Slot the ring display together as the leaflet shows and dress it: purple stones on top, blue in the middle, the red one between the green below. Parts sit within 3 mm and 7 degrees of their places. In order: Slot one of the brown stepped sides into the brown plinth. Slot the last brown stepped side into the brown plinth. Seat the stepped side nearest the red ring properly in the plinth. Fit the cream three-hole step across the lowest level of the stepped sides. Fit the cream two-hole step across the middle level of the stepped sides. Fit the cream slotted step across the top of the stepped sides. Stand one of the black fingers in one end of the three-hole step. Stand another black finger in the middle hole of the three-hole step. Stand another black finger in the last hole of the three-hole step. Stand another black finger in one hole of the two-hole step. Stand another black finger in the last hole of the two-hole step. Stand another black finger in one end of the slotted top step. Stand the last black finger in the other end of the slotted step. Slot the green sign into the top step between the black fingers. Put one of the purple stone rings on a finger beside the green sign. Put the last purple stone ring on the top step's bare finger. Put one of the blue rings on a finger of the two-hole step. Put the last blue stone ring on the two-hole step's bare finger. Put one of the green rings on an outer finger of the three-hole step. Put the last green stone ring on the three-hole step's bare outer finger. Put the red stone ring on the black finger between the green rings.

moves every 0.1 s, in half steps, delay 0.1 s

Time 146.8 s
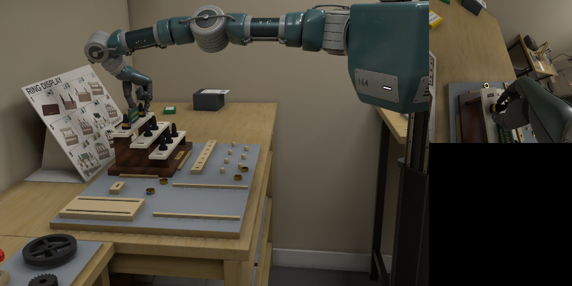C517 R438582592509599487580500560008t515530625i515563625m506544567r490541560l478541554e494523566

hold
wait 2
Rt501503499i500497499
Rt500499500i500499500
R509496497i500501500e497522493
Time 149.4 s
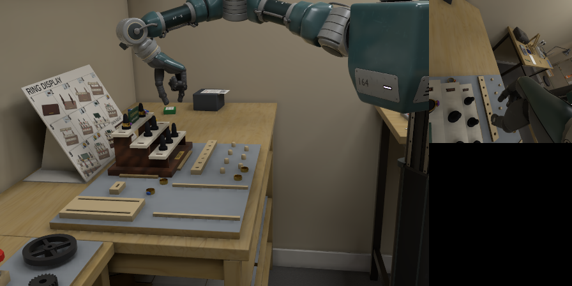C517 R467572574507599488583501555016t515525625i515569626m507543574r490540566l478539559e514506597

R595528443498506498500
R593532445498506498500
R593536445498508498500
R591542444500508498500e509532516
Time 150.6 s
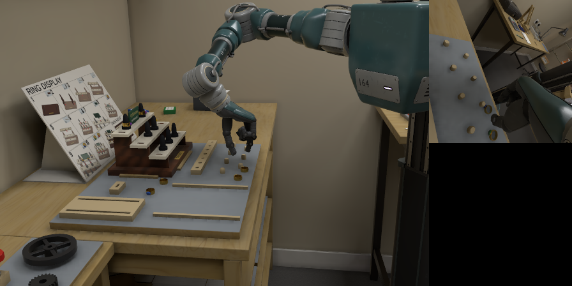C517 R511603546506599488589500545016t515525625i515569626m507543574r490540566l478539559e517523604

R502506500500500500500
R502500498
hold
hold
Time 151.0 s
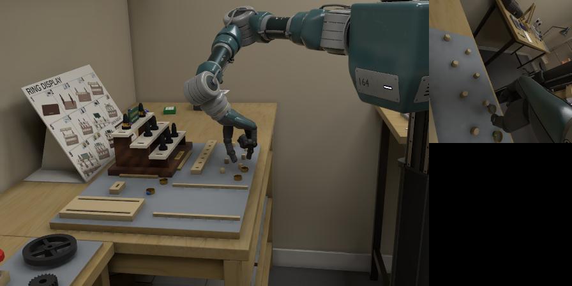C517 R511606546506599488589500545016t515525625i515569626m507543574r490540566l478539559e517525603

hold
R500498500
R498500500
R498500500
hold
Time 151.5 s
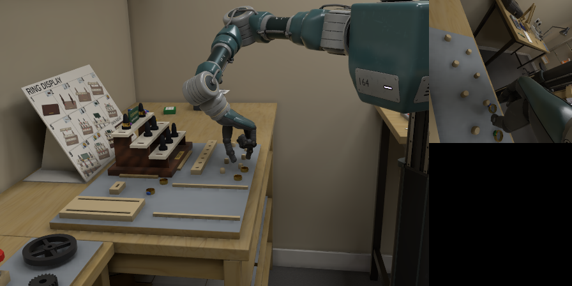C517 R510606546506599487589500545016t515525625i515569626m507543574r490540566l478539559e517525603

hold
hold
R503498494507492505500
R506498491513484508500
R506498487516478511500
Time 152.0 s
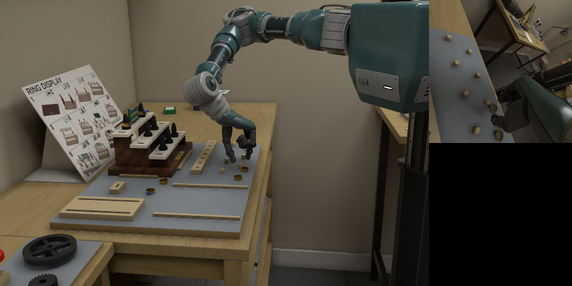C517 R510606546505599489589500546016t515525625i515569626m507543574r490540566l478539559e516525602

R506498487516478511500
R506500487516478511500
R508500489516478513500
R508500489516478513500
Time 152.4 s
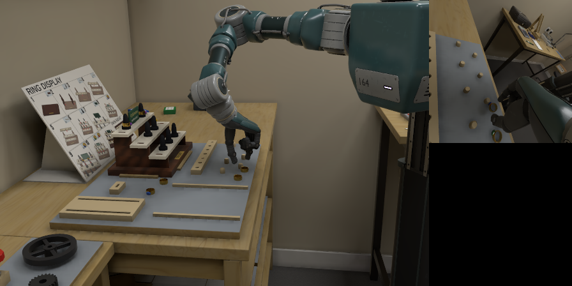C517 R511606544499600501580500559016t515525625i515569626m507543574r490540566l478539559e510524595

R508498489514480513500
R505498493509486510500
hold
hold
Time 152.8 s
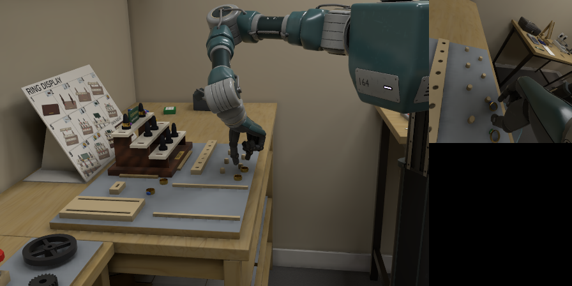C517 R511606543490599510572500570016t515525625i515569626m507543574r490540566l478539559e505523588

hold
hold
R509502508
R516510515
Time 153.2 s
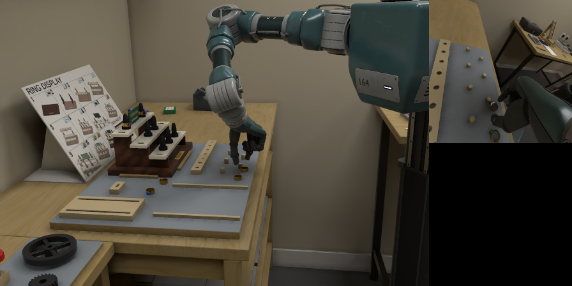C517 R511606543490599510571501570016t515525625i515569626m507543574r490540566l478539559e505523588

R516530515
R509544506
R502534498
hold
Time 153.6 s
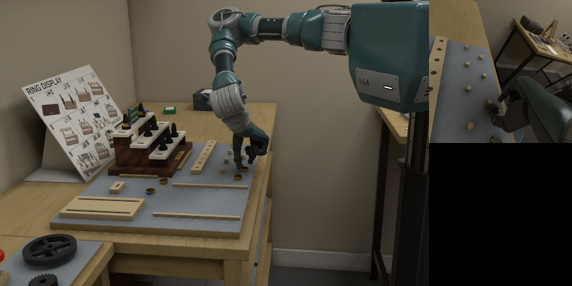C517 R513611545490599510571501570016t515525625i515569626m507543574r490540566l478539559e505526589

hold
Rt500499500
hold
R502500498502494498500
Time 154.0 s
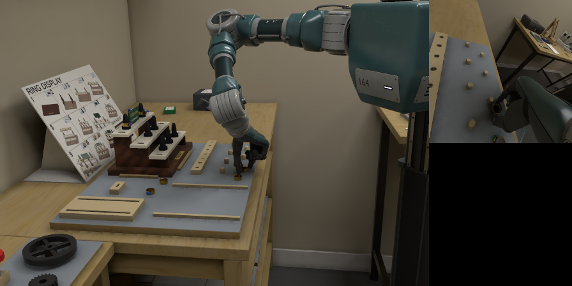C517 R513613545489599509571501570016t515525625i515569626m507543574r490540566l478539559e505526589

R502500498502484498500t500499499e495494493
R502500498500474500500
R504500499500470500500
R502500500500470500500
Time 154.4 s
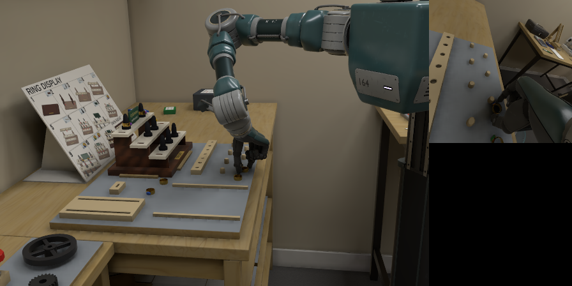C517 R513613545489599509564500577017t515525624i515569626m507543574r490540566l478539559e504526587

R502500500500472500500
R502498500500472502500
R502500498500470502500t500501501
R502500498500470500500
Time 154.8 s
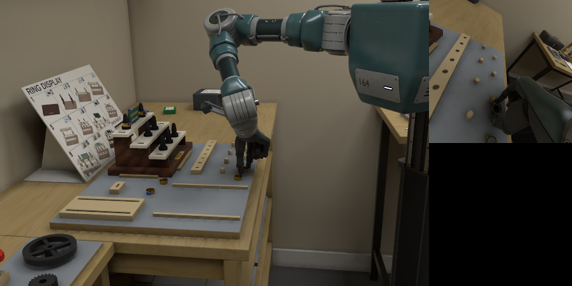C517 R513613545488599507547500588017t515524624i515569626m507543574r490540566l478539559e503526586

R504500499500470500500e495492491
R502500500500472500500
R504500501500472500500
R504500501502470500500
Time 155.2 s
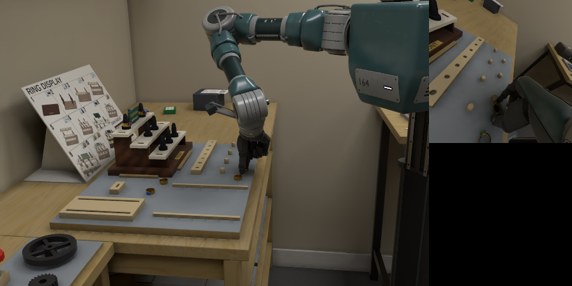C517 R513613545486599504528500596016t516525625i515569626m507543574r490540566l478539559e502525584

R504500501502470500500t498500499
R502500498502470500500
R502500498500470500500e506512513
R500500498500470502500i500499500
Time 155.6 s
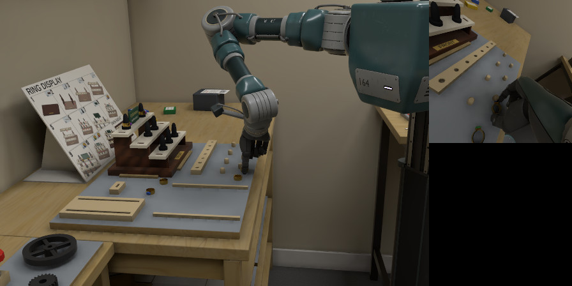C517 R513613545486599501507500600016t515525624i515569626m507543574r490540566l478539559e501525583

R500500500500472502500
R498500500500472502500t500500501
R496500497500470500500e509506520
R494500497500470502500
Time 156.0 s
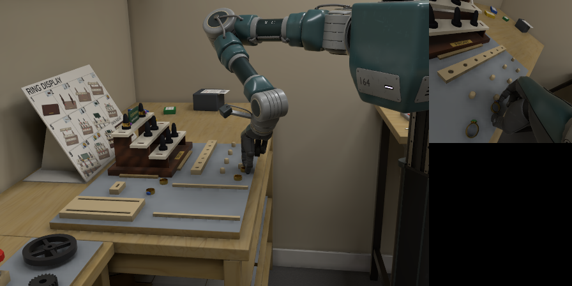C517 R514613546486599499487500599017t514525624i514569626m507543574r490540566l478539559e502526585

R494500499500470502500
R490500496500470502500
R487502496500476502500t498499499
R485502493500486502500i501499499e518518523
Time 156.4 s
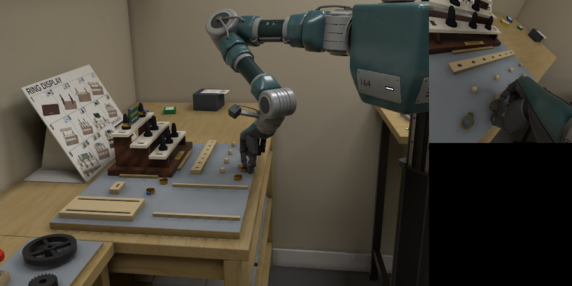C517 R515613546488599496468500595016t516525625i514568626m507543574r490540566l478539559e504527588

hold
Rt499500500
Rt500501500i501500500
Rt500505500i501497500m500500498r500501499l501500499
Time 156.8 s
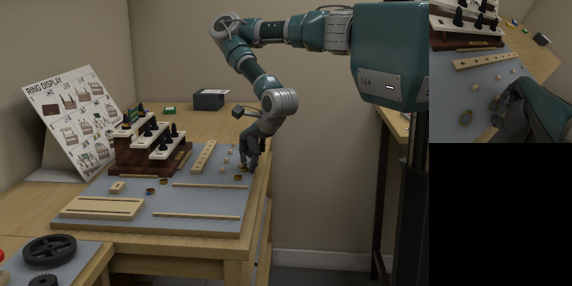C517 R515613546489599496463500593017t515524624i515568625m507544574r490540566l478539559e506529590

R483500491499500504500m500500497r500500497l501500497
R483500491500510502500m500500497
R483498491500524500500t500504499m500500497r500500497l500500497
R483494491502534498500t501502500i501498500m500500497l500501498
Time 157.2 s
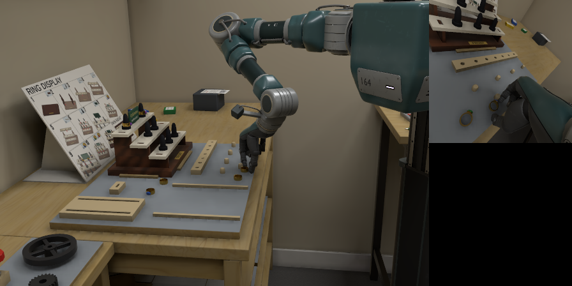C517 R515613546489599496466500594014t515527624i515567625m507544572r491540563l479539557e506530590

R485488491503538496500t500497500i500502500m499500502r499501503l500500503
R487482492501542494500t500496501m499500502
R489482494501538496500i500503500m500500502
R494490499500522498500m500500502r500500502
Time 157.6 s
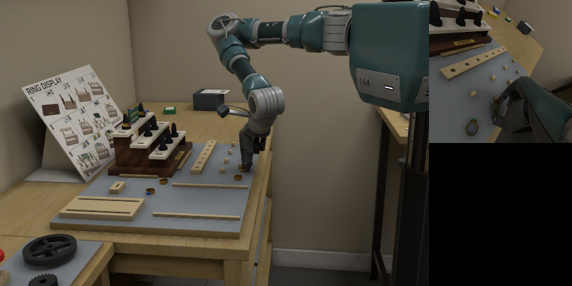C517 R514611545492600500491500600014t515526624i515567625m506544572r490541565l479539558e505529589

Ri501502501
Rm500500502
R502498498500500500500
R502500498
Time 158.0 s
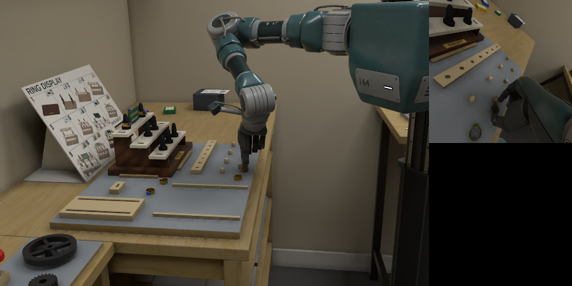C517 R513610545493600501500500600016t515525625i515569625m506543574r490541566l479539559e505529589

hold
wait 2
R502492500500510500500
R502484500501522496500
R500484498499536494500i499499500
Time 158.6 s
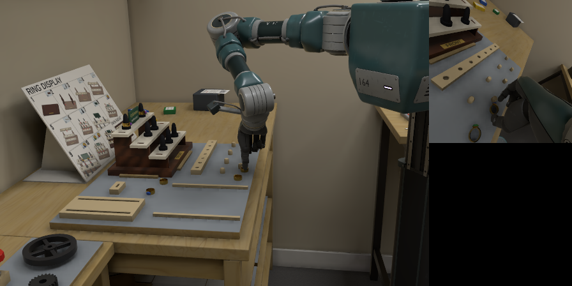C517 R513609545494600501505500600017t515525625i516570626m506544574r490541566l479539559e505529589

R500490498497548491500
R500494498498556489500
R502496500496560489500
R502496500494560489500
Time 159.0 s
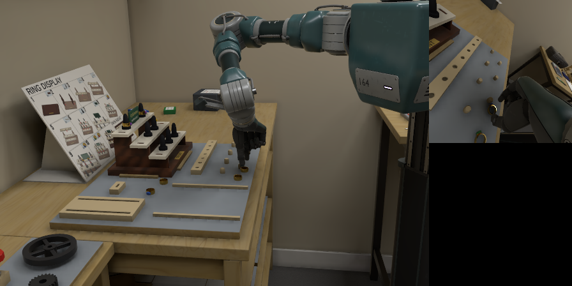C517 R513607545501600500538500592017t515525625i515570626m506544574r490541566l479539559e507528592

R502496502493560491500
R502496502493560491500e527496533
R502496502493558493500
R502496502493552495500
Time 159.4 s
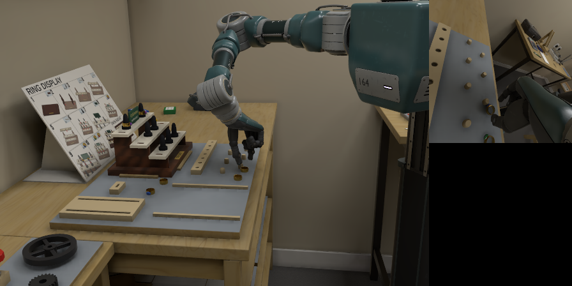C517 R513607545506600494573500568017t515525625i515570626m506544574r490541566l479539559e512528598

R502496500492542497500
R502498500494526497500
hold
hold
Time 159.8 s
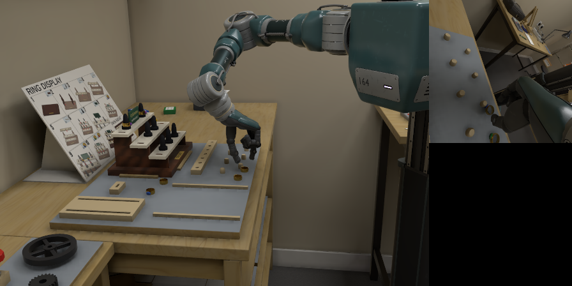C517 R513606546506599488588500548017t515525625i515570626m506544574r490541566l479539559e517528604

hold
hold
R504514499
R504528499
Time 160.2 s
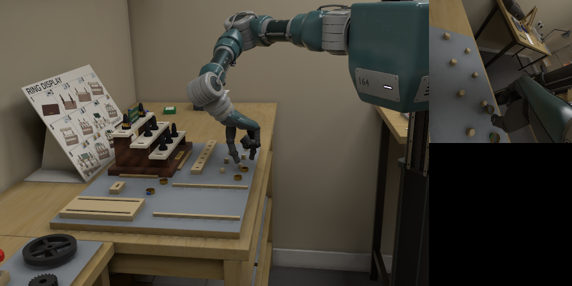C517 R513606546507599488588500548017t515525625i515570626m506544574r490541566l479539559e517528604

R502534498
R502528498
R504518501
hold
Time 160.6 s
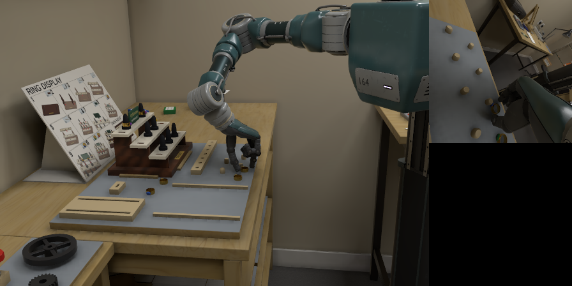C517 R513613545507599488588500548017t515525625i515570626m506544574r490541566l479539559e516530602

R502500498
hold
Ri500499499
Rt500506500i500493500
hold
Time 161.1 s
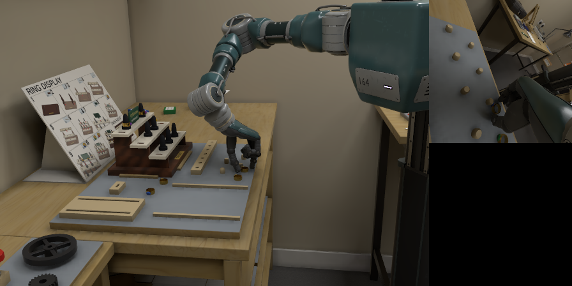C517 R513613546507599488588500548016t515525625i515569625m506544574r490541566l479539559e516530602

Rt500506500
Rt500507499i501493499
Rt501502499i501496499
Rt501506498i501493498m500500499r500500499l500500499
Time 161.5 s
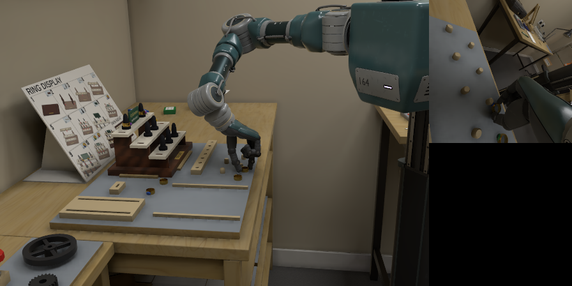C517 R513613545506599488588500548009t515529625i515563626m506544574r490541566l479539559e516530602

Ri501493498m500500497r500500497l500500498
Rl501500497
Rm500500497r500500497
Rm500500497r500500497l500501498
hold
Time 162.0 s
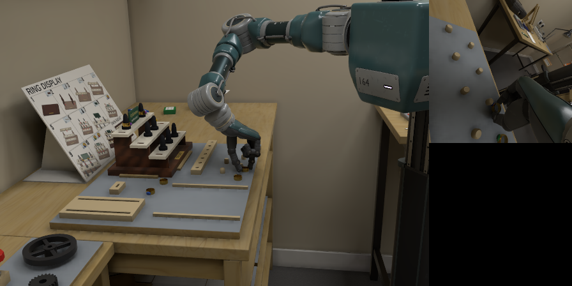C517 R513613546507599488588500548008t515530624i515563626m507544571r490540563l479539556e516530602

Rm500500497r500501498l500501498
R502484498
R502454498
R500432500500508502500
R497424504502520500500
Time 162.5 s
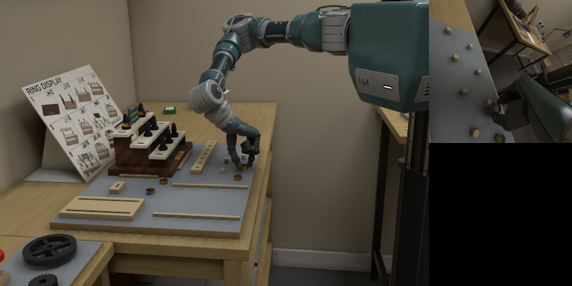C517 R513609545507599488588500548008t515530624i515562626m507544568r490541560l479540554e517529603

R484426511502538500500
R464428520500554500500
R444432529500566500500
R433440537500570500500
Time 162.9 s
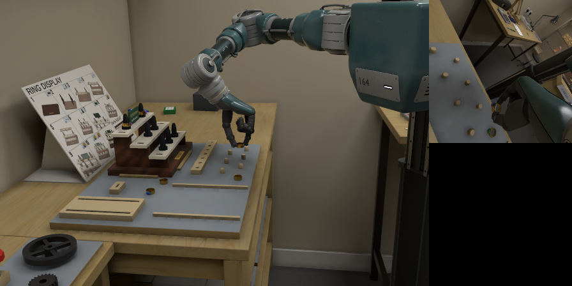C517 R509594548503599487597501526008t515530624i515562626m507544567r490541560l479540554e524526610

R424450540500570500500
R422458543500570500500
R419464545500570500500
R417470545500572500500
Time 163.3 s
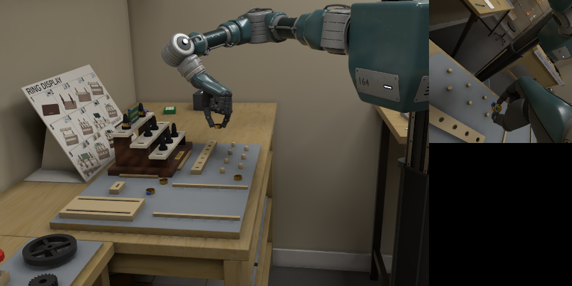C517 R494583556497599486597500477008t515530624i515562626m507544567r490541560l479540554e531526614

R415474544500572500500
R415478544502570500500
R415482546502570502500
R413486546502570502500
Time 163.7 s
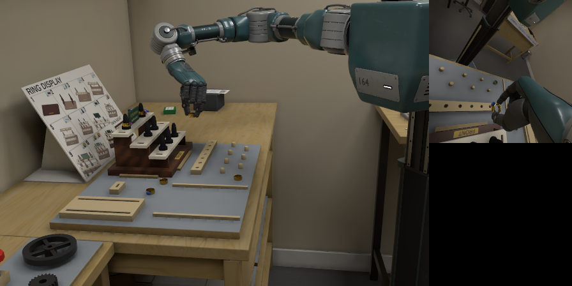C517 R476578566492599489574499433008t515530624i515562626m507544567r490541560l479540554e533526615

R413490546500570502500
R413496544500570502500
R424502540502564502500
R440512530502554502500
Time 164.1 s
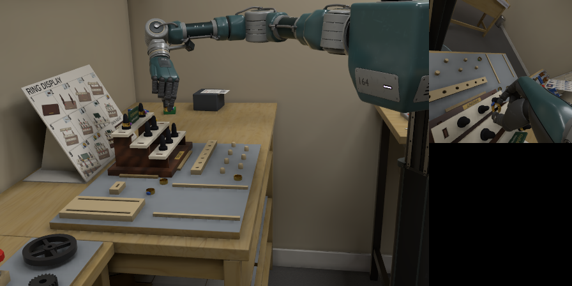C517 R458576576488599494534498406008t515530624i515562626m507544567r490541560l479540554e531525615

R462516520502538502500
R483510507
hold
hold
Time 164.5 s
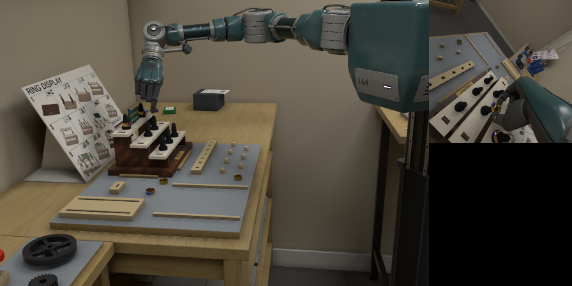C517 R449578582487599498506499400008t515530624i515562626m507544567r490541560l479540554e530526614

hold
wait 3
R503498496
hold
hold
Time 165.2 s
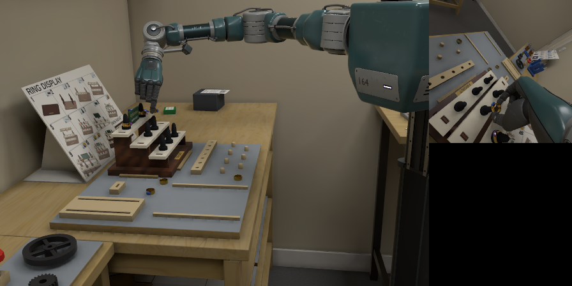C517 R449578581486599498506499400008t515530624i515562626m507544567r490541560l479540554e530526614

R505498497
hold
R504500499
R502506498500498498500
R502512498502498498500
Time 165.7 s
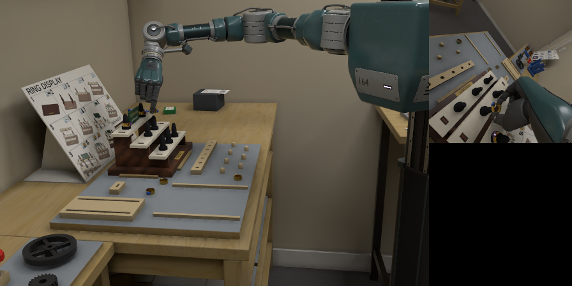C517 R449579581486599498507499400008t515530624i515562626m507544567r490541560l479540554e530526614

R503522496502498498500
R502530498
R502536498
R504534499
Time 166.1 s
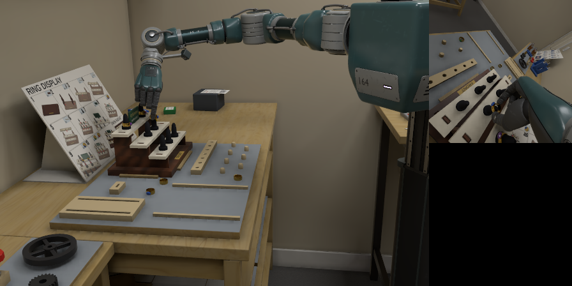C517 R448584581488599499508500400008t515530624i515562626m507544567r490541560l479540554e529526613

R504526499
R504516499
R504508499
hold
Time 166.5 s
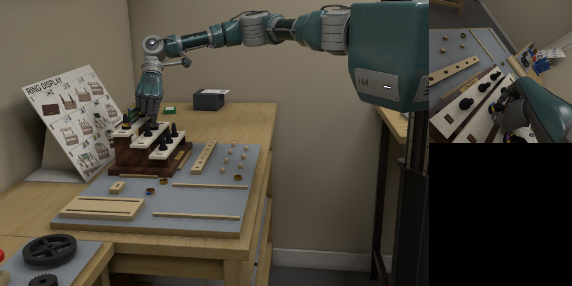C517 R449589581488599499508500400008t515530624i515562626m507544567r490541560l479540554e528527613

Rt499506499i501493498r500500499
hold
hold
Rt500503499i500497499
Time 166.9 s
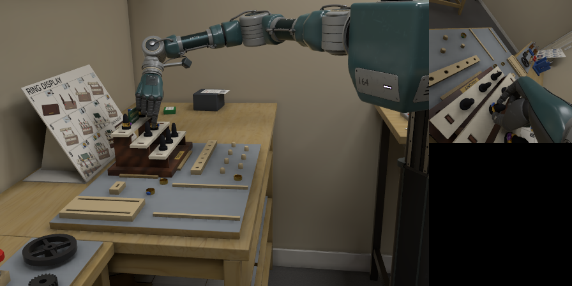C517 R449589581488599499508500400008t514529625i515562626m507544567r490541560l479540554e529527613

R502496498t501500500i500501500r500500501
Rt501499500
Rt501499500i500502500
Rt501498500i500502500
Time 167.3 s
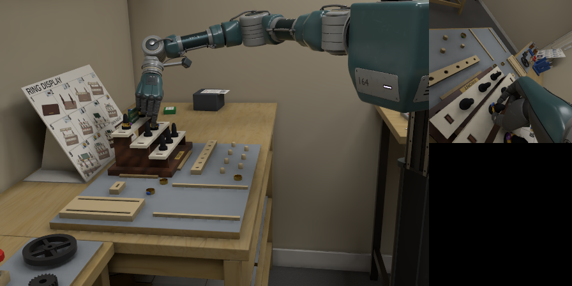C517 R449589581487599499508500400011t515528625i515563626m507544567r490541561l479540554e529527613

Rt500497500i499503500
Rt500496500i500505500m500500502r500500502l500500502
Rt500498500r500499503l500498503
Ri500502500m500500502r500499503
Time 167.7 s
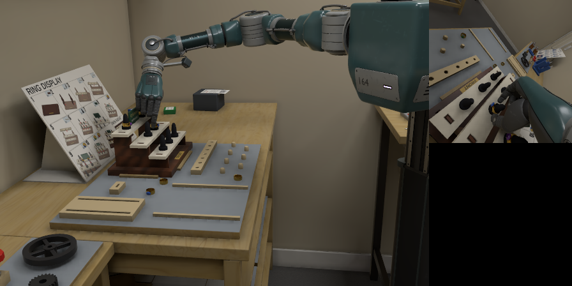C517 R448589581487599499508500400016t515525625i515568626m507544568r490541562l479540555e528527613

Rm500500502r500500502l501499503
R504480499m500500502r500500502
R504446499m500500502
R503420494500496500500m500500502r500500501l500500501
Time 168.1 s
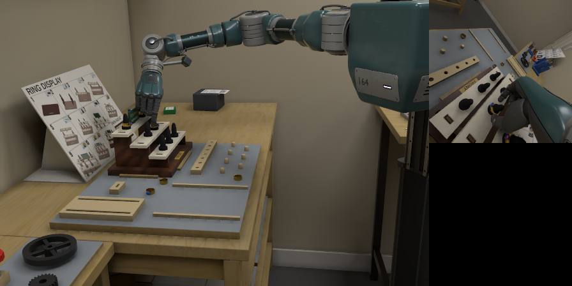C517 R448587581487599499508500400017t515524625i515569626m507544571r490540565l479539559e529527613

R504416487500490500500m499500502
R505436460500476500500m499500502
R507468424500458500500m500500502
R506496393500444500500
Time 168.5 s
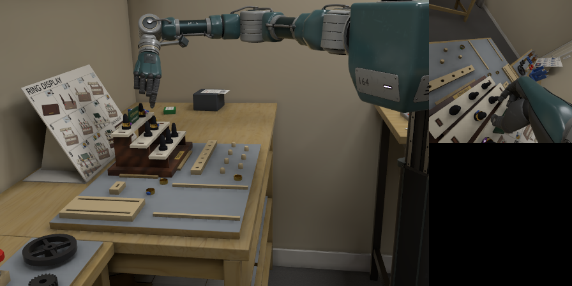C517 R449572576487599497519500402017t515524625i515569626m506543573r490540566l479539559e528525612

R506514383500438500500e433494440
R508522384500436500500e431498431
R509528386500436500500e432498424
R509534388500436500500e433506416
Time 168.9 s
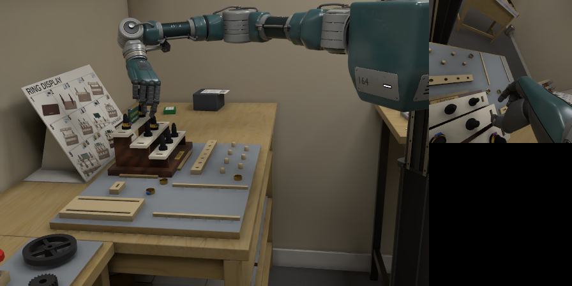C517 R449575553489599493559500419017t515524625i515569626m507543574r490540566l479539559e515524601

R507538388498436502500
R508550392498436500500
R508556396500436500500
R508566406500436500500
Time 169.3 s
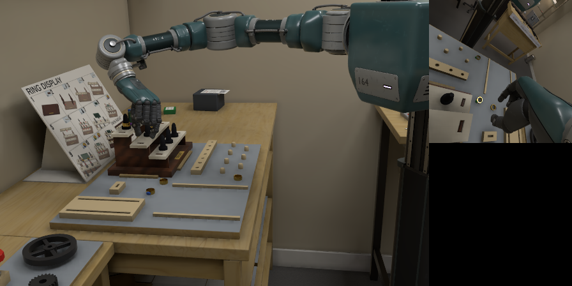C517 R450584530494599488588500453017t515524625i515569626m507543574r490540566l479539559e502526583

R506578416500438502500
R505582436500442502500
R505578458500450500500
R505556481500466500500
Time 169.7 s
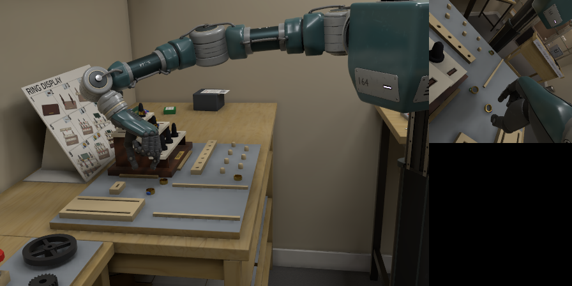C517 R450600515499599486600500494017t515524625i515569626m507543574r490540566l479539559e493533561

R503528492
R502504500500496502500
hold
hold
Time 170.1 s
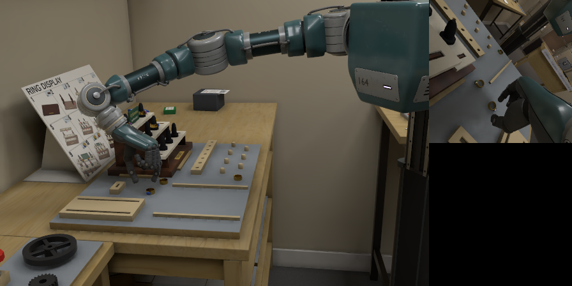C517 R450606513501599486600500505017t515524625i515569626m507543574r490540566l479539559e492537554

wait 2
R515502496
R525508496500502500500
R523528498
R511542498
